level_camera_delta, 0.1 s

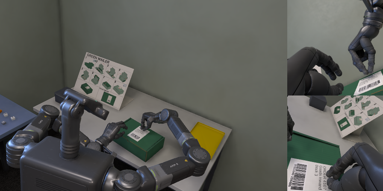R 93 913 1155, -26 96 8, -53 -21 82, 0, tips 15 34 123, 23 47 125, 6 51 126, -10 40 66, -21 39 60. L -14 892 1090, 52 47 71, -21 88 -43, 12, tips 14 -33 124, 23 -61 125, 7 -60 125, -10 -40 66, -21 -39 59. Base. Camera 1016, 5 52 85, 99 -10 0

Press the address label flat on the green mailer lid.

R478495471500500500500t500501501i501504501m500500500r500500500l500500500 L500500500500500500501t500499500i500500500m500500500r500500500l500500500 B500500500
